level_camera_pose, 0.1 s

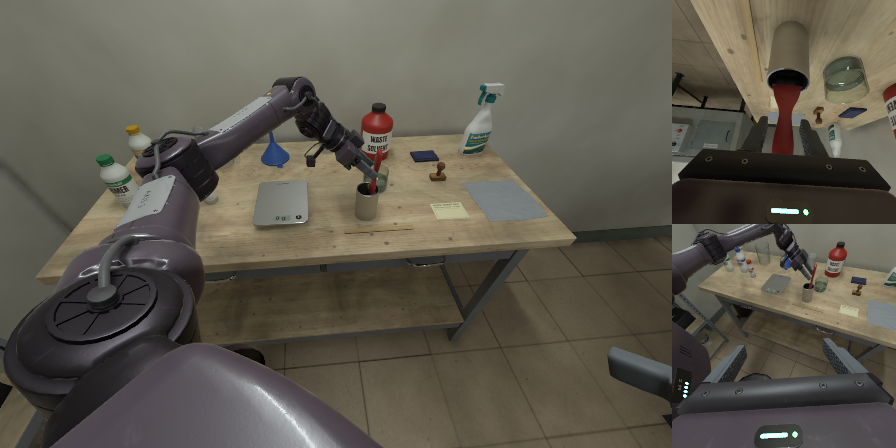R 250 197 90, -43 60 68, 84 -1 54, 110. L 94 424 634, 71 70 7, -10 1 99, 46. Camera 596, 0 71 70, 100 0 0
R562549273457560568584499554110 L524606408571570507490501599046

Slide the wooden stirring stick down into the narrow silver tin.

L517601407572569507491499600046
